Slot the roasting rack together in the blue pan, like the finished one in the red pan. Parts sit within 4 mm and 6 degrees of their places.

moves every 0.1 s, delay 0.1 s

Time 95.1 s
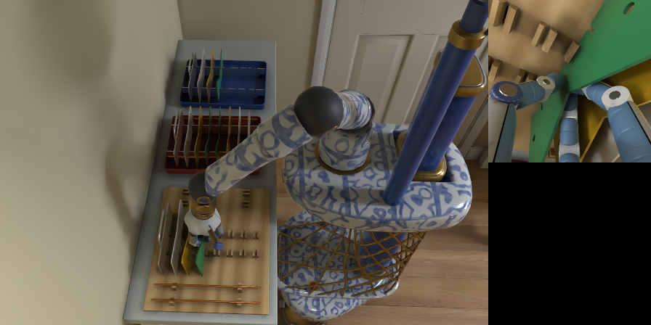C553 R467777394490599500401490505003t500485646i506502647m493503647e533660400

R500497500t500521487i472485476m526486477
R501488500
R502479500t500520488m526487478
R502473500
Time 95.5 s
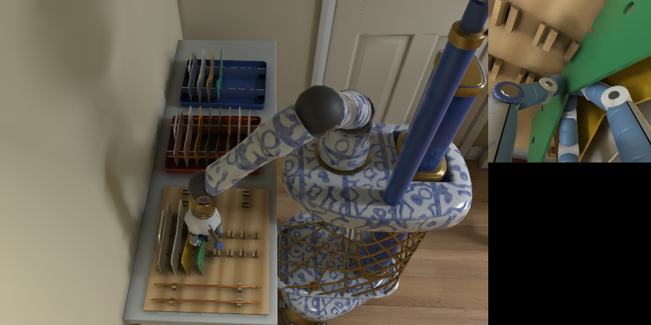C553 R467775394490599500401490505000t500488645i504501646m494501645e534659400

R501470500500500499500
R501462500500500498500
R502454502500500497500
R503450511500500497500e514482517
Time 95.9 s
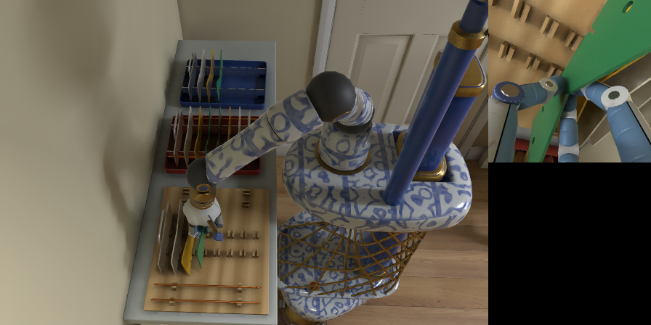C553 R468762394491600500401491505000t500488645i504501646m495502645e539653405

R503453522500500497500
R503467537
R504481549
R503491556501501499500
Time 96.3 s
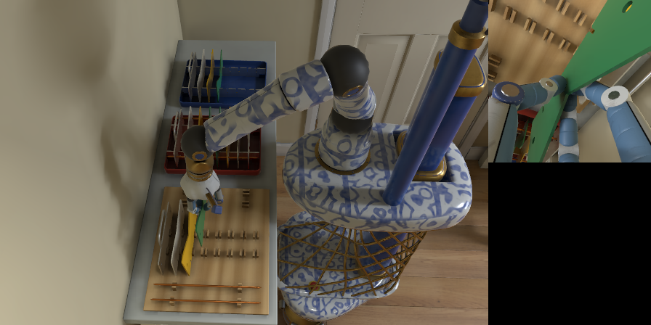C553 R469744402494600499400494504000t500488645i504501646m495502645e544645414

R504497557
R504500558e500492522
R504499558e500494520
R504499557
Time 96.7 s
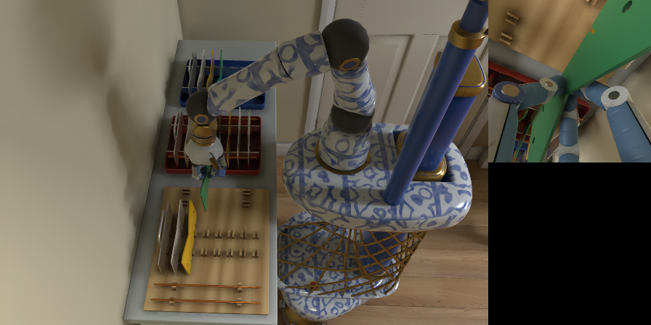C553 R471742426495600499400495505000t500488645i504501646m495502645e545640425

R504499557
R504499558
R504500558
R504500557501501500500
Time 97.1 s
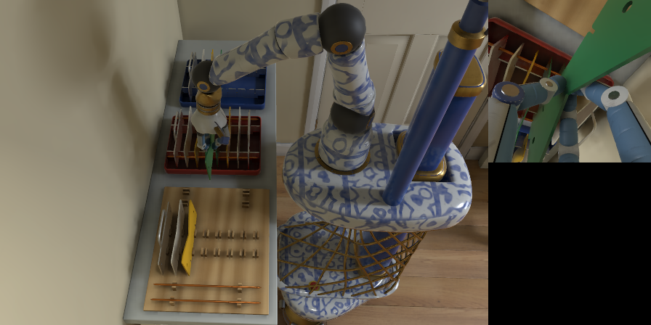C553 R473742450495600499400495505000t500488645i504501646m495502645e544638434

R504500556e488502509
R504499557
R504499557
R504500557
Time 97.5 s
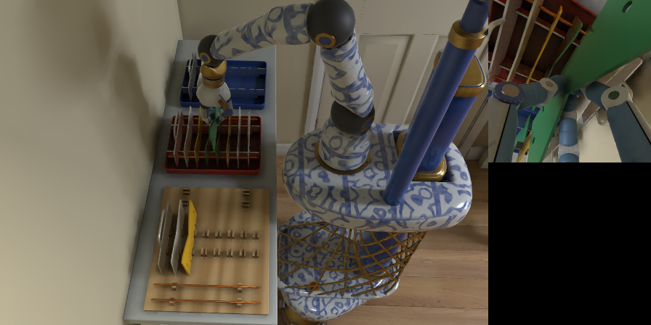C553 R475742473495600499400495506000t500488645i504501646m495502645e539638440

R504500557
R504500557
R504499557e474511517
R505500556
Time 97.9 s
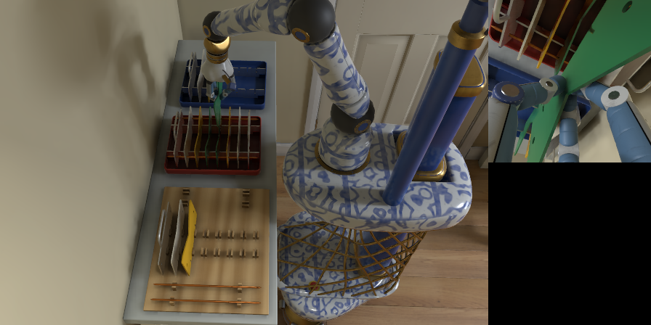C553 R477742497494600499400495506000t500488645i504501646m495502645e530641447

R505500556501501500500
R505500557
R504500557
R504504556
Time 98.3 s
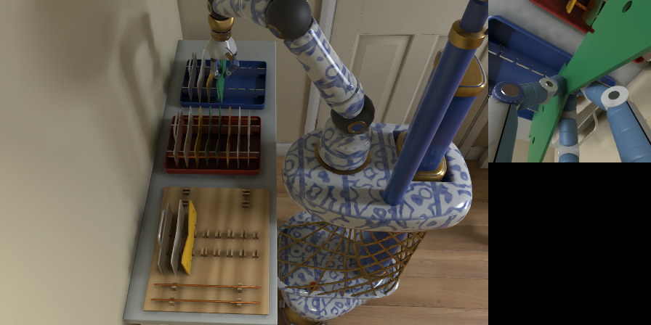C553 R479742521495600499400495507000t500488645i504501646m495502645e520647458

R504509554e480523535
R504516548
R503521540
R502522529
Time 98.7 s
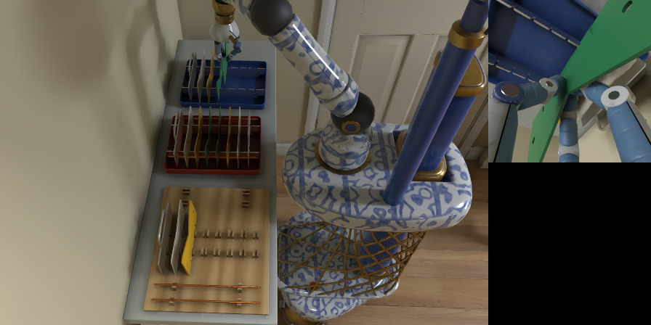C553 R480746543495600499400495507000t500488645i504501646m495502645e512656473

R501518518
R500509507
R501502501500500500500
R500499499
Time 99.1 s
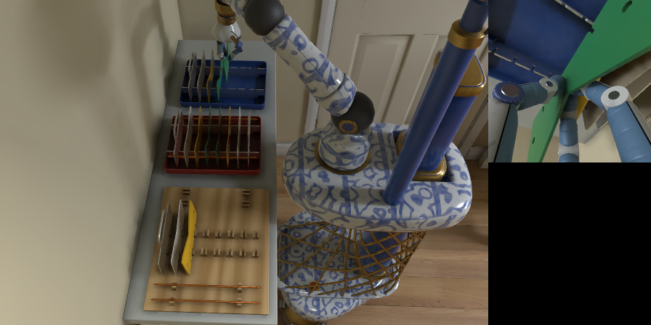C553 R481753552494600500400494507000t500488645i504501646m495502645e509662481

hold
R500502500500500501500
R501510499499500504500
R501520498498501506500
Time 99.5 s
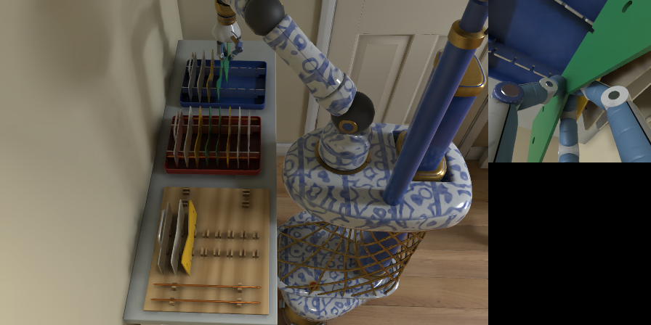C553 R481753552494600499400494507000t500488645i504501646m495502645e510662481

R500528499
R500530499
R500526500500500501500e492512505
R501521500e493510504
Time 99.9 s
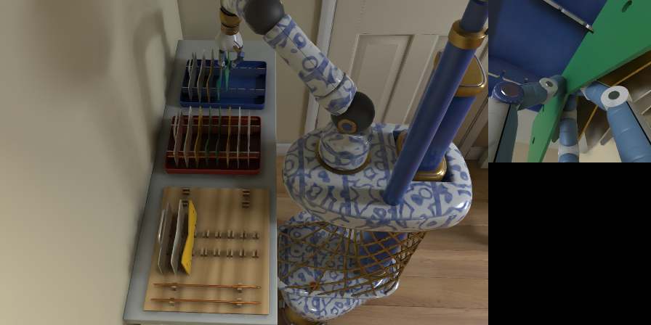C553 R481764552489599498401489507000t500488645i504501646m495502645e509664484

R501518500e495508504
R500517499
R500516500
R500514500
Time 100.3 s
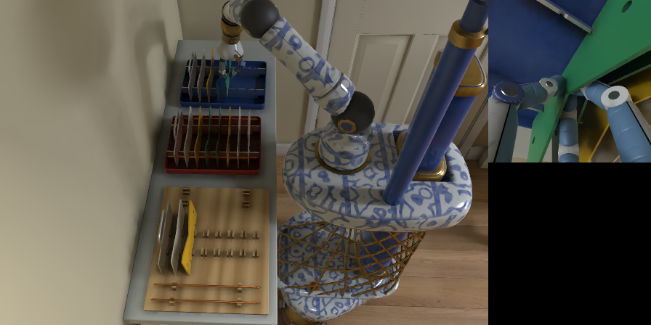C553 R481772552488599498401488508000t500488645i504501646m495502645e507668486

R500509500
hold
hold
Ri474486478m525487480
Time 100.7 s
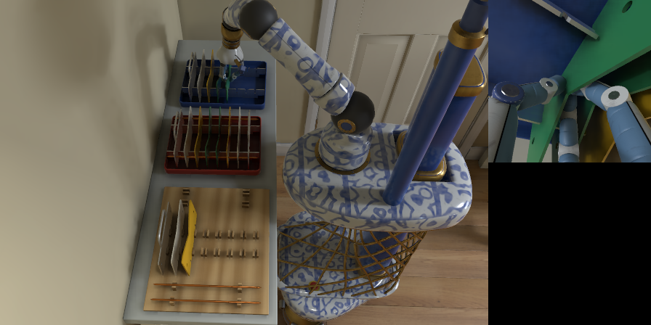C553 R481776552488599498401488508000t500488645i504501646m494502645e506670488

Rt500512493i483491486m516492487
Rt500501499i500501497m500501497
Rt500493501i511508500m490508501
Rt500492502i512508502m489507502
Rt500492502
Rt500497501i505503501
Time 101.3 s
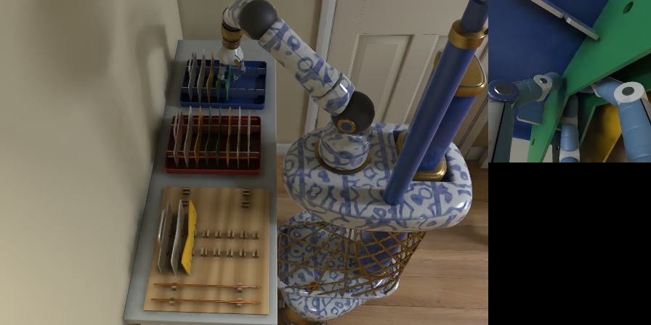C553 R481776552488599498401488508018t500481646i514508646m486508646e506670488

Ri502501500
Rt500501500
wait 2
R500489500
R500477500500500499500
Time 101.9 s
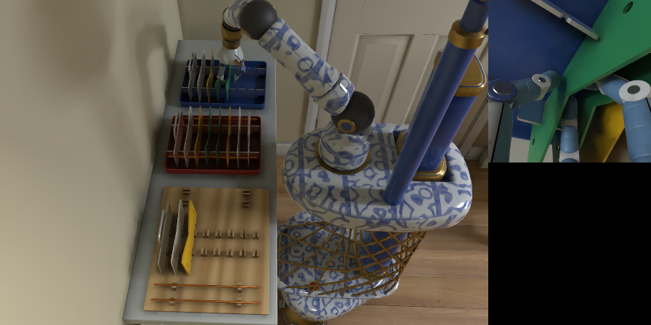C553 R481776552488599498401488508023t500480647i517510646m483509647e506670488

R500467499500500497500
R499461499501500496500
R498454495501499494500
R497452487501499493500e502486477
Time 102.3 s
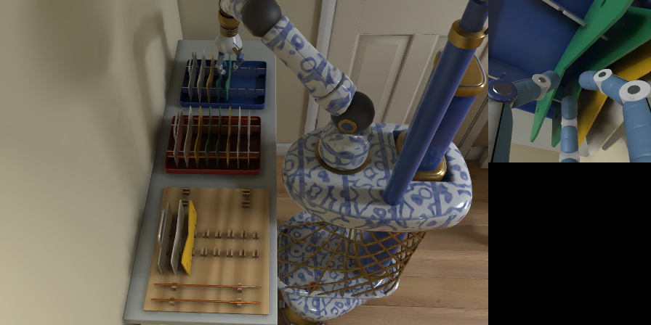C553 R481761551492600499401492508023t500480647i517510646m483509647e508665484

R495460472501500494500
R493472458500500496500
R493485449
R492495446500499500500
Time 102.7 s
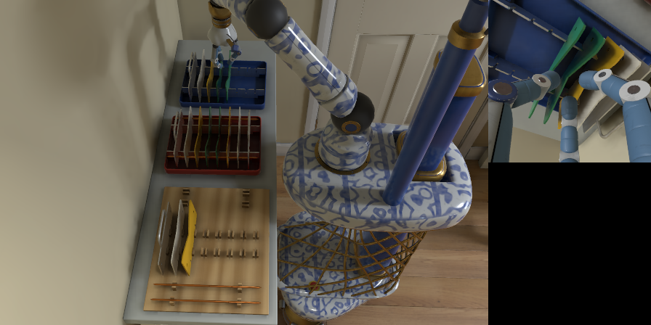C553 R479747538499600500400499507023t500480647i517510646m483510647e510657471

R492499445e513483463
R492500444500500501500e514486465
R492500445e516487468
R492500445499500501500e518488472
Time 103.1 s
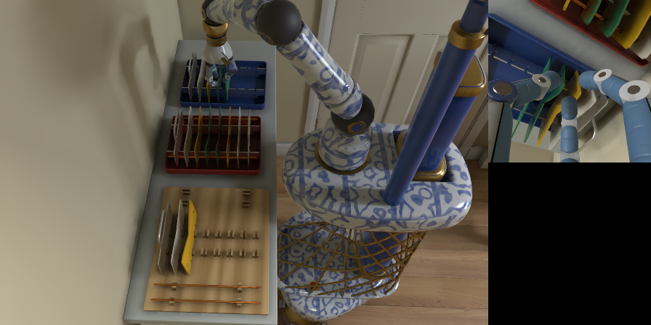C553 R476746515497600500400497506023t500480647i517510646m483510647e516649456

R492499445
R491499444499500501500
R491499445
R492500445499500501500
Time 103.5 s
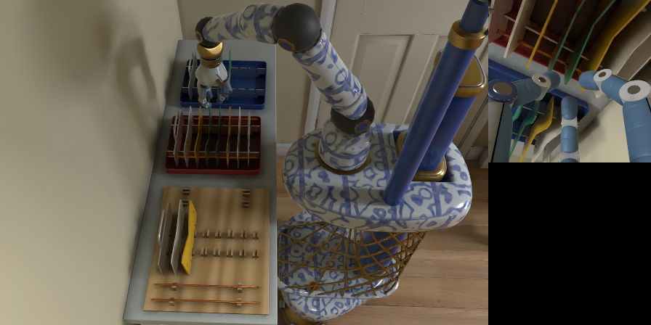C553 R472746492496600500400496506023t500480647i517510646m483510647e524644444

R492500445500499501500e516495479
R492500445e514497479
R492500445499500501500e512498480
R492500445499500501500e512499482
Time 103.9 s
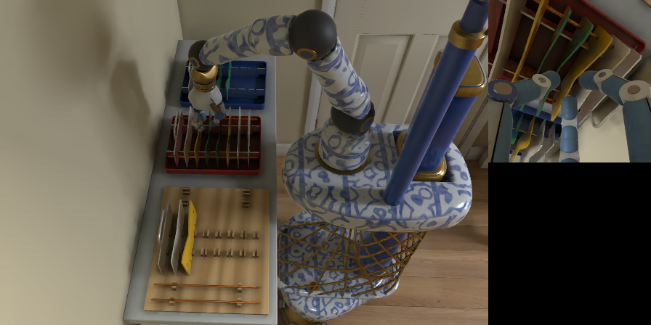C553 R469746469495600501400495506023t500480647i517510646m483510647e531642435

R492500445e511501482
R492500445499499501500e509503481
R492500445
R493500445499500501500
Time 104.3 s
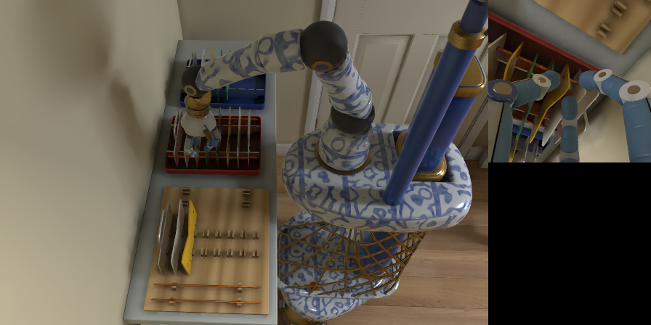C553 R465746446494600500400494505023t500480647i517510646m483510647e536643427

R492500444499500502500
R493500445
R493500445
R492501445500499501500e501512474
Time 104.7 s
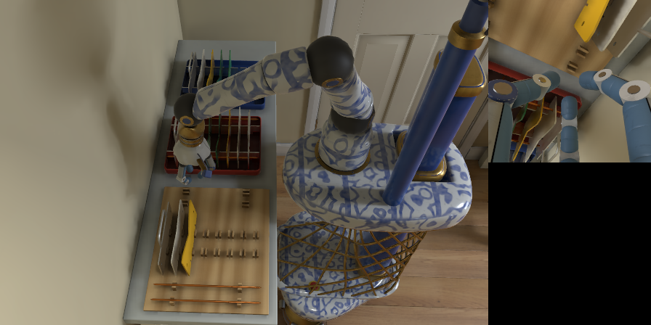C553 R462746423492600500400492505023t500480647i517510646m483510647e538645418

R492504445e501515473
R493508447499500502500e499517475
R494519458e495518478
R496529469
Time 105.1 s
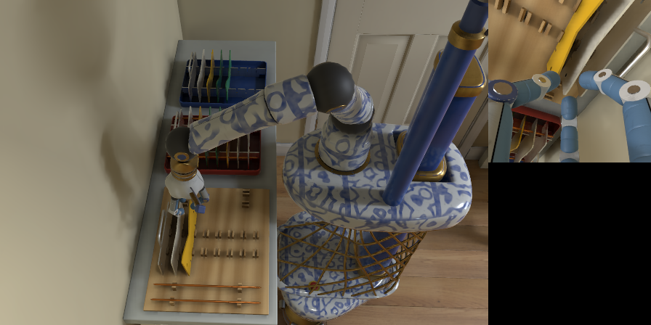C553 R458749400491600501401491505023t500480647i517510646m483510647e537652407

R497530483
R499524494
R500513500
hold
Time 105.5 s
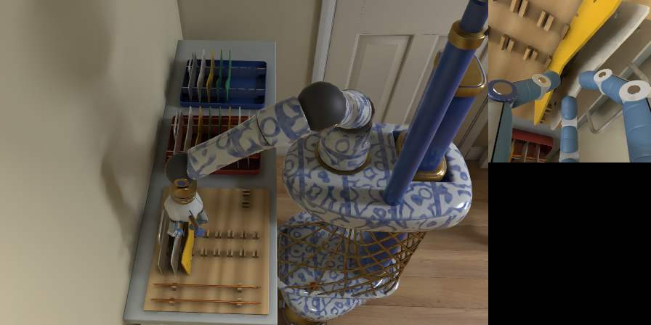C553 R457760394491600500401491505023t500480647i517510646m483510647e534658401

hold
hold
hold
R500508500
R500517500
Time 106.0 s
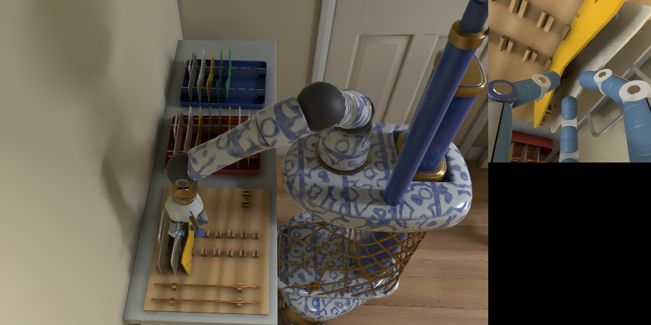C553 R457760394490600500401490505023t500480647i517510646m483510647e533658401

R499522501
R499521501
R500519500
R500516500
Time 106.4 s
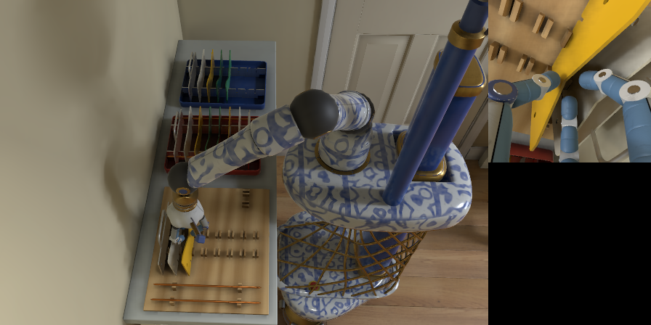C553 R457769394490600500401490505023t500480647i517510646m483509647e530662400

R500509500
hold
hold
hold
Rt500505500i496497500m504498500
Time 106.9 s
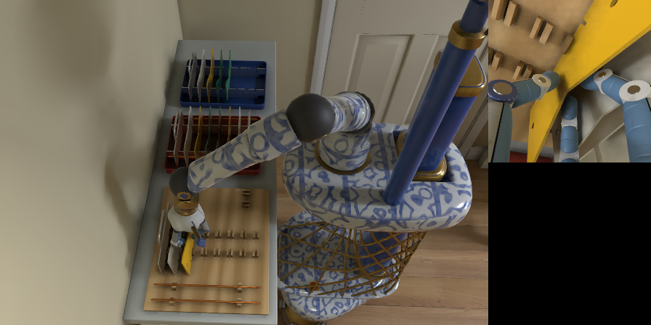C553 R457773394490600500401490505023t500480647i517510646m483509647e529663399

hold
Rt500505500i496497500m505498500
Rt500500499i496498500m505498500
Ri496498500m505497500
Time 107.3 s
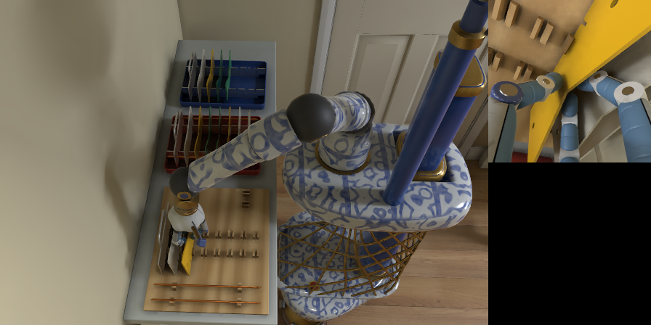C553 R457773394490600500401490505015t500484647i513507647m487508647e529663399

Ri495498500m505497500
Ri495497500m505497500
Ri495497500m505497500
Rt500500501i495497500m504497500
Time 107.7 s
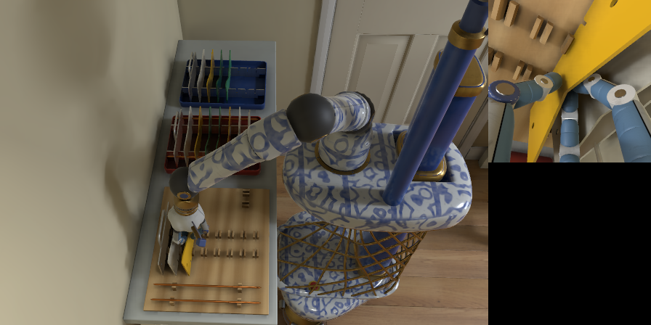C553 R457773394490600500401490505007t500483646i508505647m493504647e529663399

Rt500503499i496498497m504497497
Rt500510495i487493490m513493490
Rt500518490i478489482m522489482
Rt500521488i474487478m527487477
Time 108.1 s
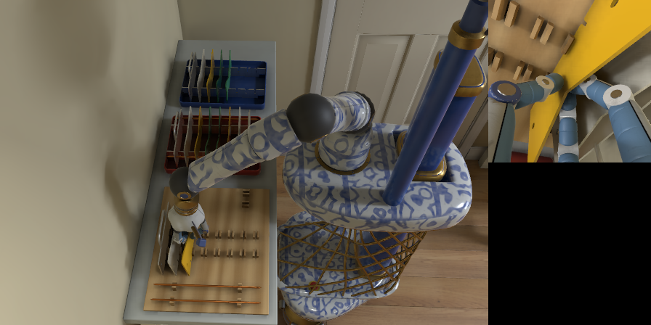C553 R457773394490600500401490505001t500485645i506501645m495501645e529663399

hold
R500494501
R500485500
R500476500e510492502
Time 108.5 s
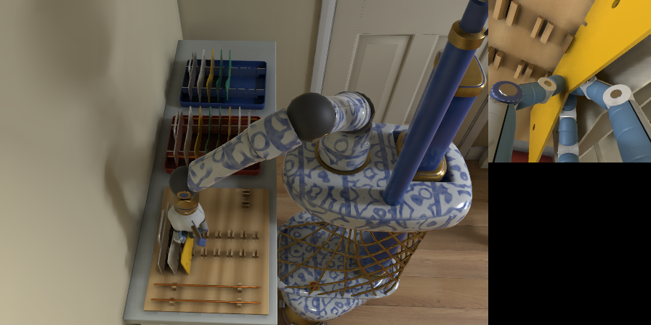C553 R457771394490600500401490505000t500487645i505501645m495501645e529663399

R501471500
R502466500500500499500
R502458500
R503452506500500499500
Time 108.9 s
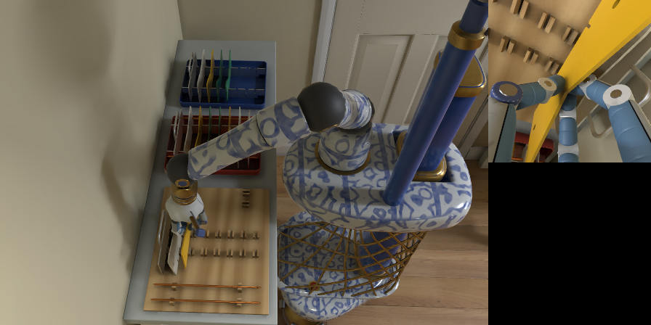C553 R458758394491600500401491505000t500487645i505501645m495500645e533658401

R506450514
R508458528501500498500
R509473542e511481523
R510487552e509482524
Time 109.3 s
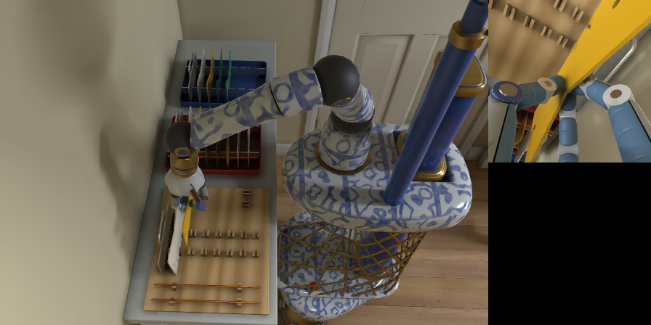C553 R461740402492600500400492505000t500487645i505501645m495500645e540649409

R511494556500500500500e507484526
R511498557
R510500556
R510500557
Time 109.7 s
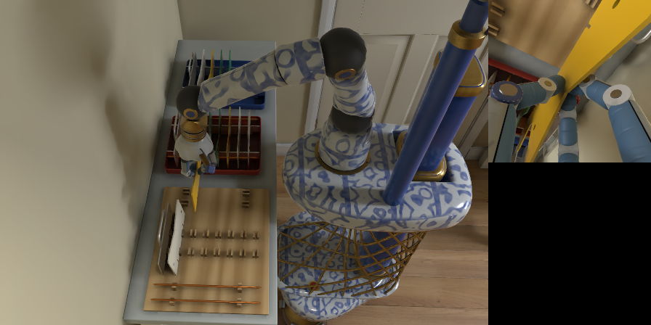C553 R465738425492600499400492505000t500487645i505501645m495500645e543642421

R511499557501501500500
R511499557
R511499557e499495518
R510499557
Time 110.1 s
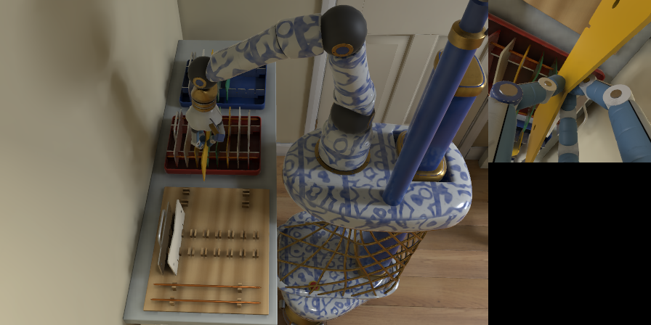C553 R470738449492600499400492505000t500487645i505501645m495500645e545638432

R510499556
R511499556
R511500557501501499500
R511500557
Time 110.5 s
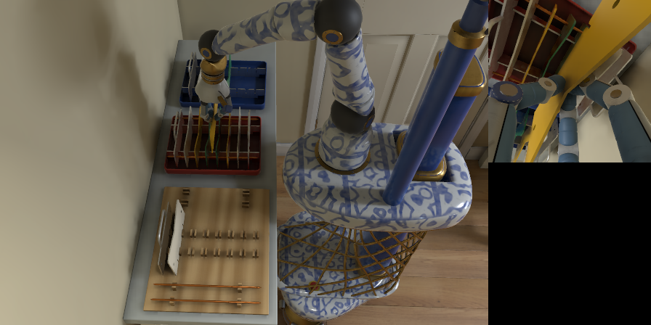C553 R475738472492600499400492505000t500487645i505501645m495500645e543637440

R511500556e483505510
R511499556e480506511
R511499556e478508514
R511500556
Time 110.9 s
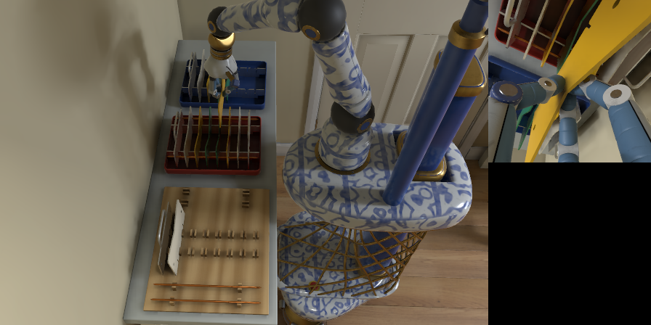C553 R479738496492600499400492506000t500487645i505501645m495500645e536638445

R511500556
R511500556
R511500556
R511502556e476516530
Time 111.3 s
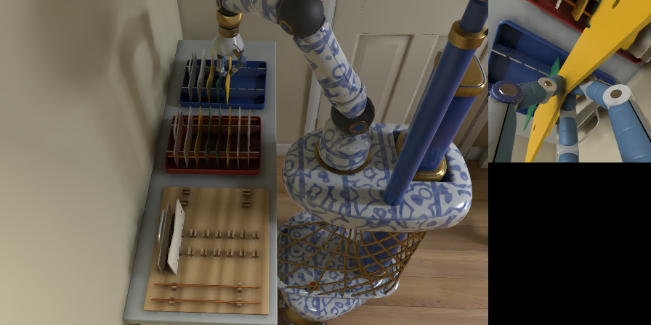C553 R484738519492600499401492506000t500487645i505501645m495500645e527642454

R511505556500501500500m526487479e476519533
R509512552e479521535
R508519546t500519489
R506522536501500500500
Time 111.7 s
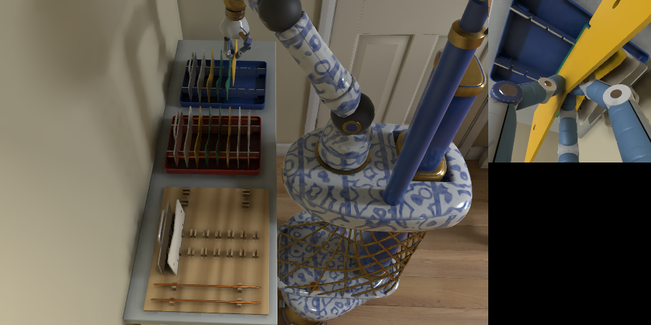C553 R488741542492600499401492507000t500487645i505501645m495500645e518650469

R503521524
R501515513
R500506505
hold
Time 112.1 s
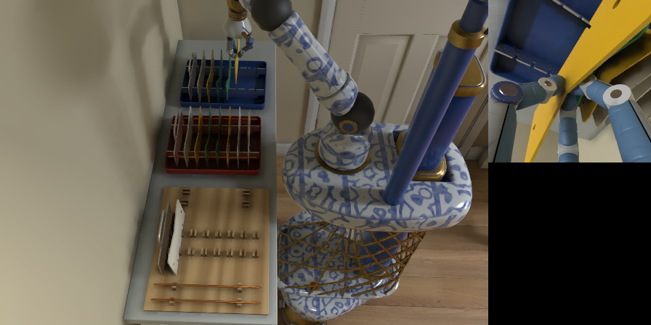C553 R489749551492600499401492507000t500487645i505501645m495500645e513657479

hold
hold
R500509500
R499520499499500500500
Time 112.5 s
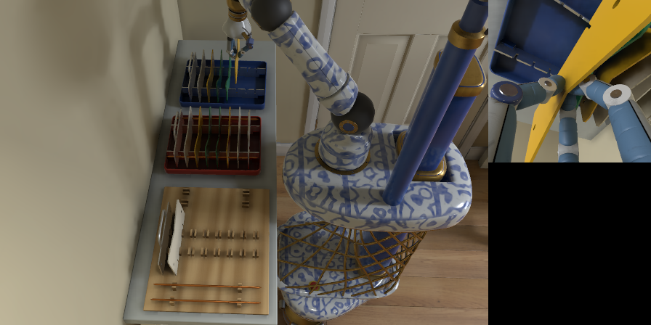C553 R489749551492600500401492507000t500487645i505501645m495500645e513657479

R498529499
R499531500
R500526500e490512505
R501521500
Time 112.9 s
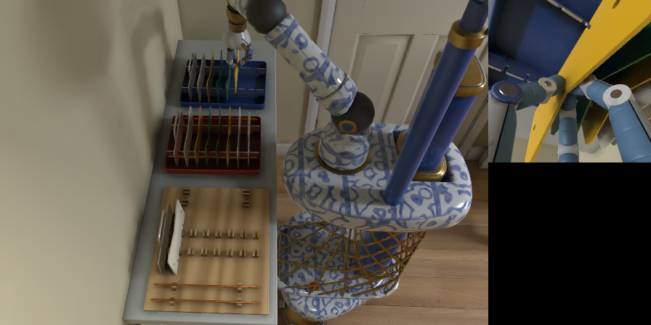C553 R489761551492600499401492507000t500487645i505501645m495500645e511661482

R500518499
R501517500
R500516500
R500514500
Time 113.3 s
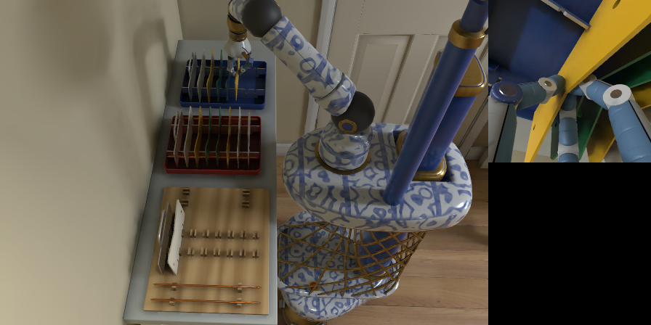C553 R489769551492600499401492507000t500487645i505501645m495500645e508665483

R500508499
hold
R500500499
hold
